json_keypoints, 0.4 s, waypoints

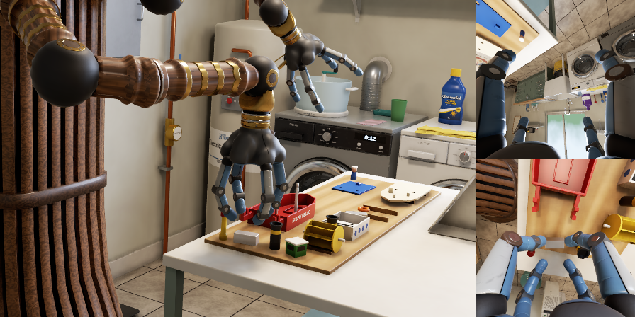R 577 -83 78, 0 0 -100, 84 -55 0, 58, tips 0 -39 179, 38 0 178, 0 38 178, -38 0 178. L 412 639 276, 39 55 -73, -89 4 -45, 195, tips 0 110 179, 110 0 179, 0 -110 179, -110 0 179. Base. Camera 1259 -1305 498, -49 84 -22, 86 52 6
{"right": {"points": [578.0, -83.0, 198.2, 544.9, -62.0, 78.4, 610.0, -104.4, 78.1], "thumb": [0.0, -38.9, 178.8], "index": [38.2, -0.1, 178.3], "middle": [0.0, 38.4, 178.3], "ring": [-38.5, -0.1, 178.4]}, "left": {"points": [364.6, 572.1, 364.6, 315.6, 642.6, 228.1, 507.9, 634.6, 324.9], "thumb": [0.0, 109.8, 178.8], "index": [109.8, 0.0, 178.8], "middle": [0.0, -109.8, 178.8], "ring": [-109.8, 0.0, 178.8]}, "base": [0.0, 0.0, 0.000]}

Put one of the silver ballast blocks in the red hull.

{"right": {"points": [576.2, -88.3, 153.4, 543.6, -67.4, 33.3, 609.1, -109.4, 33.5], "thumb": [0.0, -38.3, 178.9], "index": [38.5, -0.1, 178.4], "middle": [0.0, 38.7, 178.4], "ring": [-38.8, -0.1, 178.6]}, "left": {"points": [364.5, 572.1, 364.6, 315.4, 642.6, 228.1, 507.7, 634.6, 324.9], "index": [109.9, 0.0, 178.8], "middle": [0.0, -109.9, 178.8], "ring": [-109.9, 0.0, 178.8]}, "base": [0.0, -0.1, 0.000]}
